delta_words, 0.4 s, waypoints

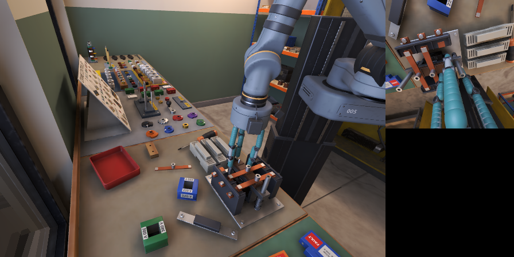R 165 399 449, 0 100 0, -83 0 56, 52. Base. Camera 1345, 2 54 84, 100 -4 0

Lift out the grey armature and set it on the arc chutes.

R left 1 down 14 tipaway 0 open 1 B500500500
